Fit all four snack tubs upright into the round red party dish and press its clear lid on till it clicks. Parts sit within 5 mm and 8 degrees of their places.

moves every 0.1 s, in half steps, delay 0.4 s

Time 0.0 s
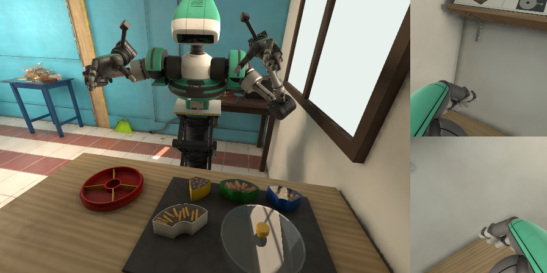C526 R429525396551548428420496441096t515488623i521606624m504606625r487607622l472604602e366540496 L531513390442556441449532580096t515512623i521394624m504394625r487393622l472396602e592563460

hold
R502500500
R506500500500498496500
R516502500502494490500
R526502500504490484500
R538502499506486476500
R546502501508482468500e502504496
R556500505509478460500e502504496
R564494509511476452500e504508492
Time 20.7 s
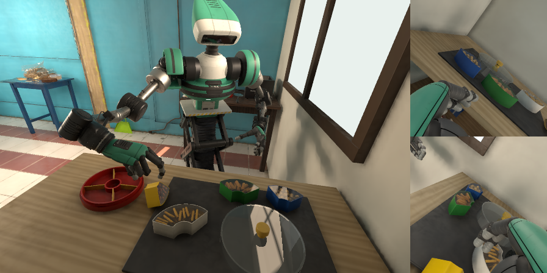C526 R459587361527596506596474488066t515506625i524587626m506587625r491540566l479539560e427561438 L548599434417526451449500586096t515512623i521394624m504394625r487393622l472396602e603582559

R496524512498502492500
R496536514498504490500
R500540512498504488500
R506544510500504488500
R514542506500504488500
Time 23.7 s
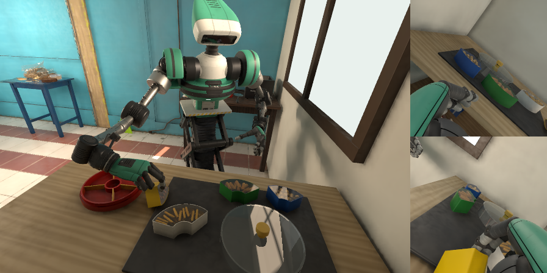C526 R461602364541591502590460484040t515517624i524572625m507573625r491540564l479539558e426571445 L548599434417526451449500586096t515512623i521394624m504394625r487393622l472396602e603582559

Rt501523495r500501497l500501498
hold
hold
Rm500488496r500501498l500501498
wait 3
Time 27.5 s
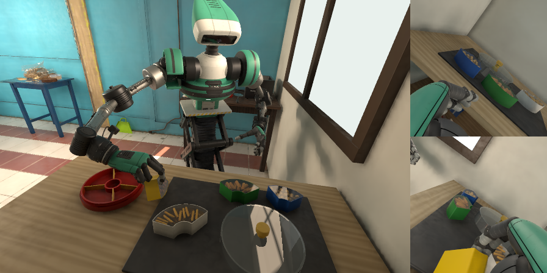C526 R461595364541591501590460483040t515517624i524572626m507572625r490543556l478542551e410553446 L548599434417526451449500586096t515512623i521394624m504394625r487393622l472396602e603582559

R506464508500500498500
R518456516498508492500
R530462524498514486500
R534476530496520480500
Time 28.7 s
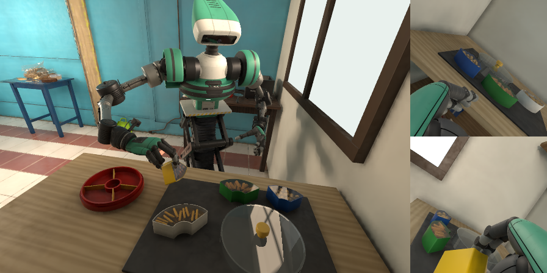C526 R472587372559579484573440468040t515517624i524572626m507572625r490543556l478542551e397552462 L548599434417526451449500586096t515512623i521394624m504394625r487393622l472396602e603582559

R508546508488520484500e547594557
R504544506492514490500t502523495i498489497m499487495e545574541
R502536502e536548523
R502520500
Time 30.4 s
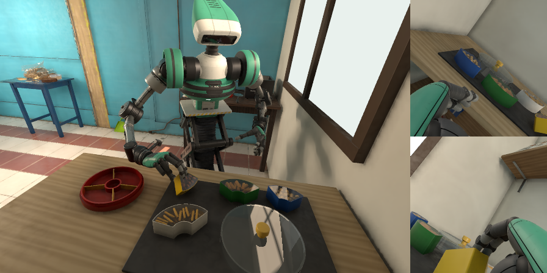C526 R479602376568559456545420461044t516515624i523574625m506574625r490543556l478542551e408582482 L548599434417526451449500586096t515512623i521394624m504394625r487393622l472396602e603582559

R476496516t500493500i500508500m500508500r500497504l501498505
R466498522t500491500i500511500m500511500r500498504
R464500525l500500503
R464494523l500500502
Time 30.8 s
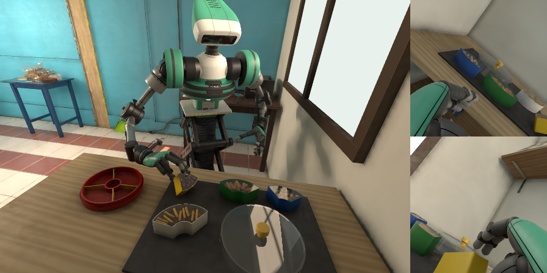C526 R479601376568559456545420461058t515509625i523582625m506582625r490542560l478541554e409583482 L548599434417526451449500586096t515512623i521394624m504394625r487393622l472396602e603582559

R468488520r500500502
R476476516r500501502
R486464510e492492514
R492458506
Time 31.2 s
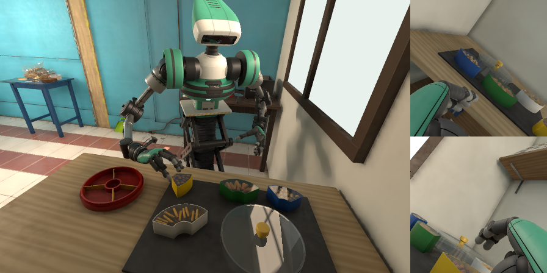C526 R472601381567559456545420461077t515501625i523593625m506592625r490539564l478540558e407583488 L548599434417526451449500586096t515512623i521394624m504394625r487393622l472396602e603582559

R496456504
R498456502
R498456502
R496460502
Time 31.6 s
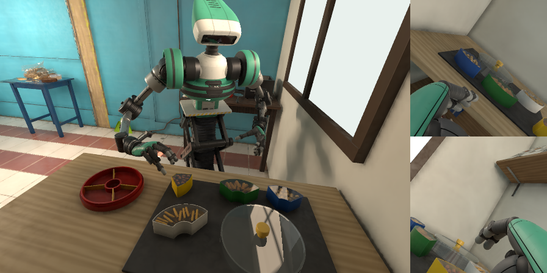C526 R467595383567559456545420461078t515500624i523593625m506593625r490540566l478539559e404580492 L548599434417526451449500586096t515512623i521394624m504394625r487393622l472396602e603582559

R498468502
R500482502
R500492500
hold
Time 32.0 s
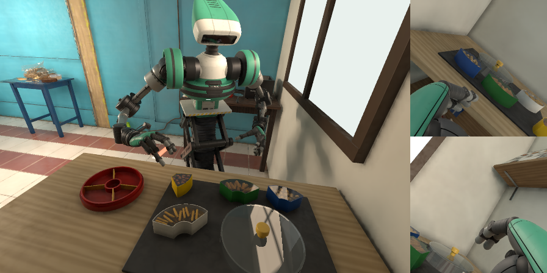C526 R467585384567559456545420461078t515500624i523593625m506593625r490540566l478539559e401577492 L548599434417526451449500586096t515512623i521394624m504394625r487393622l472396602e603582559

hold
R504500490506498504500
R506500482510496508500e477464464
R506498476516496514500
R506498476522494518500
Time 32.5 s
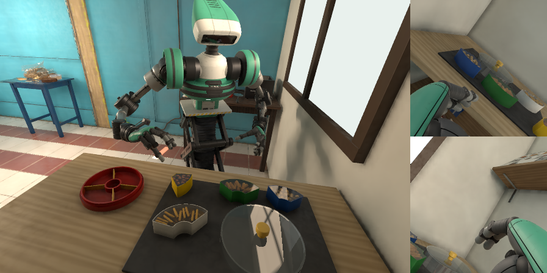C526 R467582384567559456545420461078t515500624i523593625m506593625r490540566l478539559e399575492 L548599434417526451449500586096t515512623i521394624m504394625r487393622l472396602e603582559

R506498478526494520500
R506500478528494522500
R504500476528496522500
R502498476528496522500
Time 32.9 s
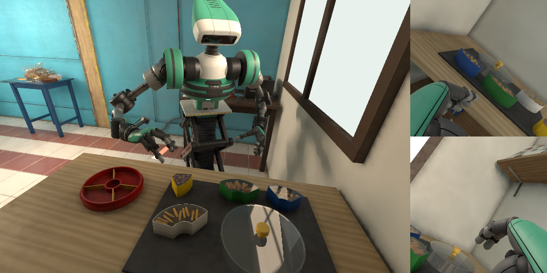C526 R468582381565565462550425457078t515500624i523593625m506593625r490540566l478539559e395569486 L548599434417526451449500586096t515512623i521394624m504394625r487393622l472396602e603582559

R502500476530496522500
R502500474530496522500
R504502474530498522500
R506502474528498522500
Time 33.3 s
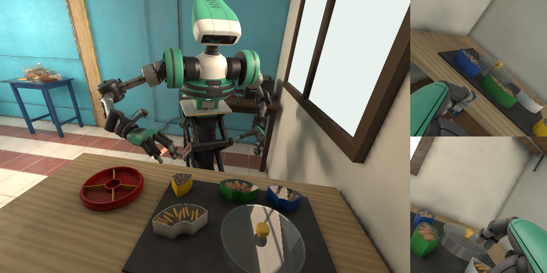C526 R469582377556580479562443446078t515500624i523593625m506593625r490540566l478539559e391552473 L548599434417526451449500586096t515512623i521394624m504394625r487393622l472396602e603582559

R508504476528498522500
R508506476528498520500
R508508478528500518500
R506510480524500516500e543494453
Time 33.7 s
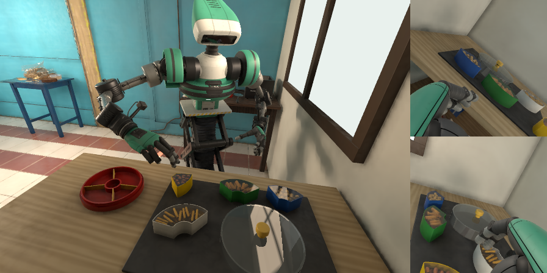C526 R469583373546589498570463439078t515500624i523593625m506593625r490540566l478539559e396551462 L548599434417526451449500586096t515512623i521394624m504394625r487393622l472396602e603582559

R504516486516500512500
R504520492508500508500
R502516498504500504500
hold
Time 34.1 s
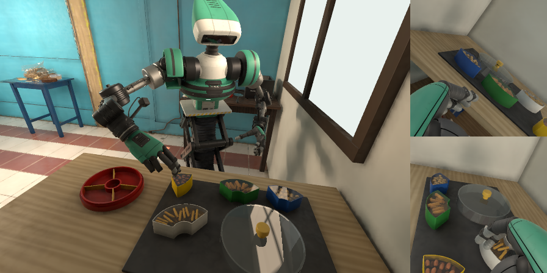C526 R471585368532592521574490434078t515500624i523593625m506593625r490540566l478539559e406553450 L548599434417526451449500586096t515512623i521394624m504394625r487393622l472396602e603582559

R500500500
hold
R502502502
R512510512
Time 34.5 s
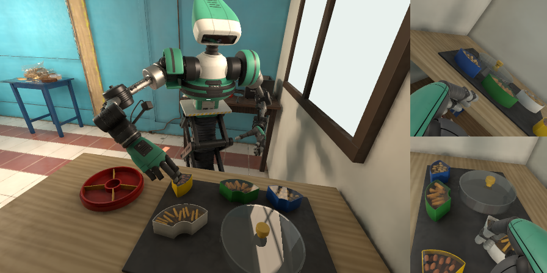C526 R471589366526592529575500434078t515500624i523593625m506593625r490540566l478539559e411553445 L548599434417526451449500586096t515512623i521394624m504394625r487393622l472396602e603582559

R524520522
R536532531500498500500
R541540535
R530546528
R516546516t500502500i500497500m500497500
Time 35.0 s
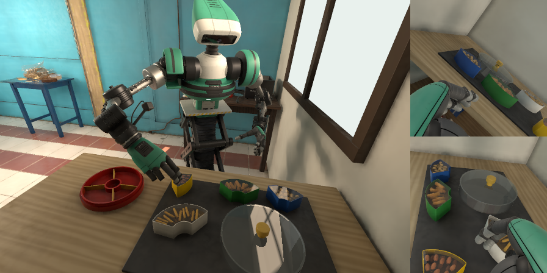C526 R472590367526592529575500434078t515500624i523593625m506593625r490540566l478539559e411553445 L548599434417526451449500586096t515512623i521394624m504394625r487393622l472396602e603582559

R506542508t500505500i500494500m500495500
R502532502m500495500
R500516500t500504500i500494500m500495500
R500506500t500504500i500495500m500495500
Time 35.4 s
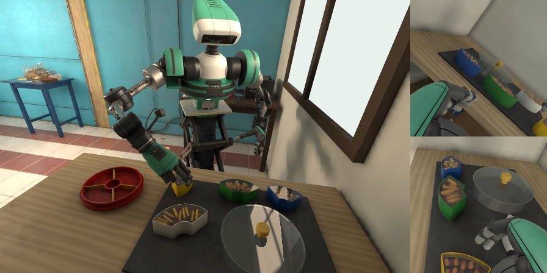C526 R479596373525592530576500434078t515500624i523593625m506593625r490540566l478539559e410557448 L548599434417526451449500586096t515512623i521394624m504394625r487393622l472396602e603582559

Rt500504500i500495500m500495500
Rt500504500i500495500m500495500
Rt500504500i500495500m500495500
Rt500504500i500495500m500495500
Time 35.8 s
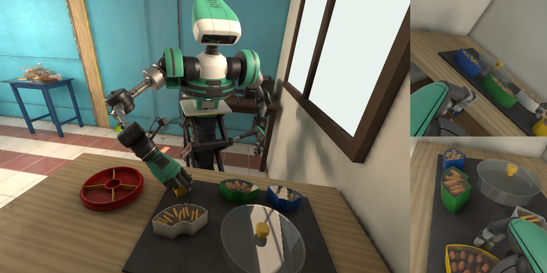C526 R480605374526592530575500434067t515505624i523587625m506588625r490540566l478539559e410559449 L548599434417526451449500586096t515512623i521394624m504394625r487393622l472396602e603582559

Rt499500500i501500500m500499500
Rt500510500i500496500m500497500r500500499
Rt501520498i499492499m500493498r500500497l501500498
Rt502528496i499487499m500488498
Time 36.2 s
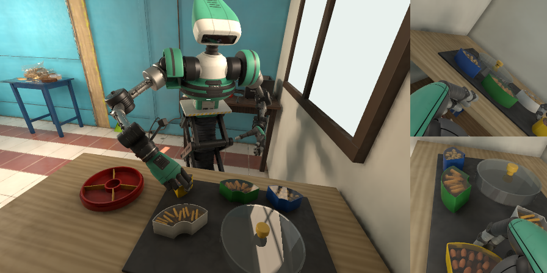C526 R480605374526592530575500434057t515508624i523580625m506581625r490540566l478539559e410559449 L548599434417526451449500586096t515512623i521394624m504394625r487393622l472396602e603582559

Ri499487498m500488497r500500497l501501497
R500498500t502527495i499485498m500486497r500500497
R500494500l500500498
R500490500r500500497l500500498
R500482500r500500497l500500498
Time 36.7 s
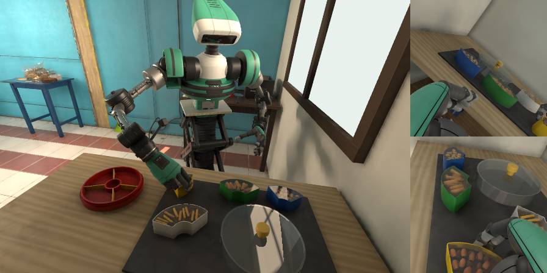C526 R480605374526592530575500434055t515511624i524580625m506581625r490540564l479539557e410559449 L548599434417526451449500586096t515512623i521394624m504394625r487393622l472396602e603582559

R500476502
R500472500r500501497l500501498
R500472500
R500480500
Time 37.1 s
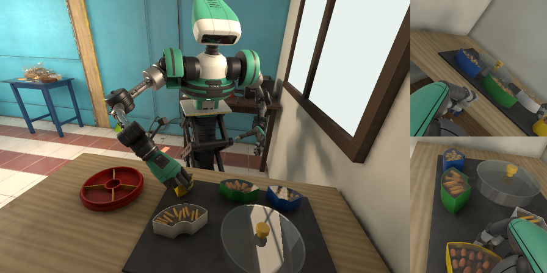C526 R480604374526592529575500434054t515511624i524580625m506580625r491540561l479540555e410559449 L548599434417526451449500586096t515512623i521394624m504394625r487393622l472396602e603582559

Rr499501499l500501498
hold
hold
R490482498r500501499
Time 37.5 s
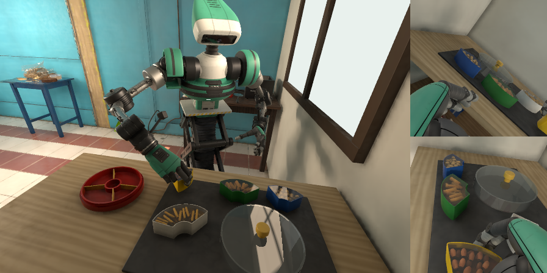C526 R480598374526592529575500434054t515511624i524580625m506580625r491541557l479541552e410557449 L548599434417526451449500586096t515512623i521394624m504394625r487393622l472396602e603582559

R476466496
R446464491500502500500
R420472487e474474512
R400480483500504500500
R394490484502506500500
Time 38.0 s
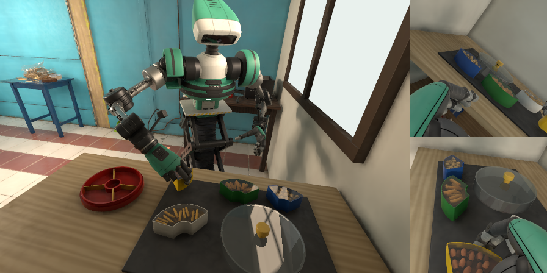C526 R480597374526592530575500434054t515511624i524580625m506580625r490542556l478542551e409557449 L548599434417526451449500586096t515512623i521394624m504394625r487393622l472396602e603582559

R392496482502506502500
R394500482500506502500
R400504483500506500500
R410512485
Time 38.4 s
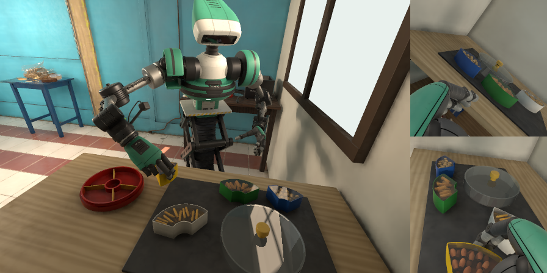C526 R467591372526592529575500433054t515511624i524580625m506580625r490542556l478542551e404552451 L548599434417526451449500586096t515512623i521394624m504394625r487393622l472396602e603582559

R436518489500502502500
R462520493
R484512496
R494504500
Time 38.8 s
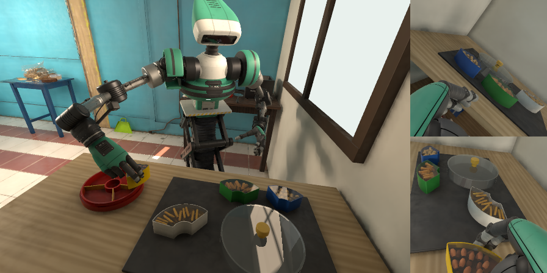C526 R442591368527592528571501430054t515511624i524580625m506580625r490542556l478542551e402550453 L548599434417526451449500586096t515512623i521394624m504394625r487393622l472396602e603582559

hold
hold
R502512500500500498500
R502524500498502498500
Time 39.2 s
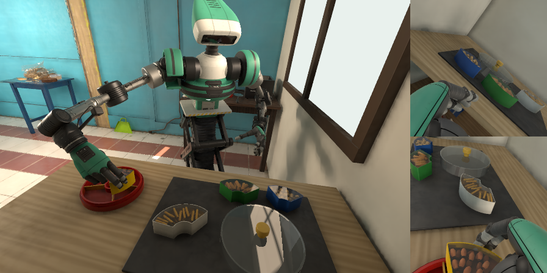C526 R432595366527592528570501429054t515511624i524580625m506580625r490542556l478542551e403550451 L548599434417526451449500586096t515512623i521394624m504394625r487393622l472396602e603582559

R502526500
R502518500
R502510500
R502506500
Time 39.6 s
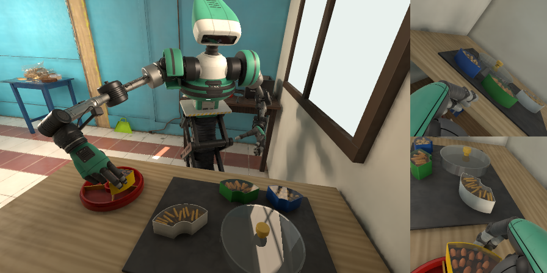C526 R432595367527592528570501429054t515511624i524580625m506580625r490542556l478542551e404551451 L548599434417526451449500586096t515512623i521394624m504394625r487393622l472396602e603582559

R502508500
R502514500
R500520500
R498520500
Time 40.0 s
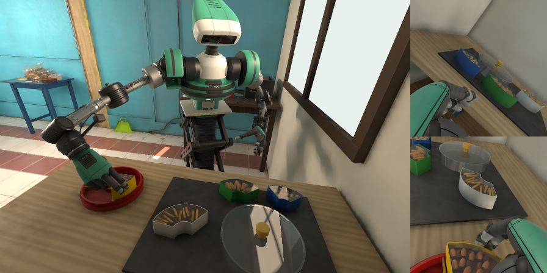C526 R433600366528592527570500428054t515511624i524580625m506580625r490542556l478542551e404552452 L548599434417526451449500586096t515512623i521394624m504394625r487393622l472396602e603582559

R498514500t503527496i498485498r500501500
hold
R500502502
hold
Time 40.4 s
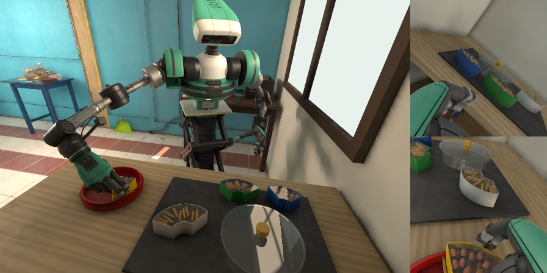C526 R433602366528592527570500428054t515511624i524580625m506580625r490542556l478542551e405553452 L548599434417526451449500586096t515512623i521394624m504394625r487393622l472396602e603582559

hold
Rt501521497i499489498m500490498
R500500500t500507500i500496500m500497500
Rt500499500i500501500m500501500
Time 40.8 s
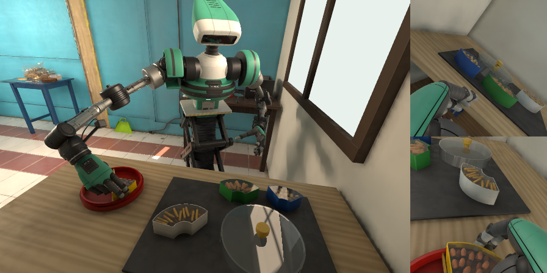C526 R433605366528592527570500428054t516511625i523580625m506580625r490543556l478542551e405554452 L548599435417526451449500586096t515512623i521394624m504394625r487393622l472396602e603582559

Rt500499500
Rt500499500i500502500m500502500
Rt500499500i500503500m500503500
R500498500t500496500i500506500m500507500r500499501l500499501
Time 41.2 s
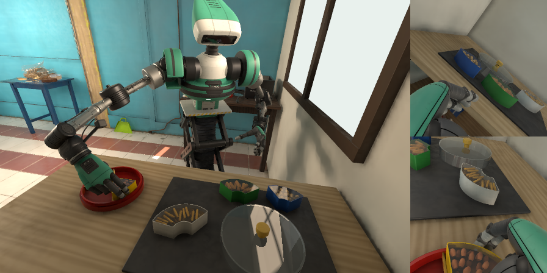C526 R433605366528592527570500428055t516510625i523580625m506580625r490543556l478542551e405554452 L548599434417526451449500586096t515512623i521394624m504394625r487393622l472396602e603582559

Rt500495500i500507500m500510501r500500503
Rt499497500r500499504l501498505
Rm500503500r500497505l500499504
R502488500t499497500i500504500m500503500r500498506l501499506
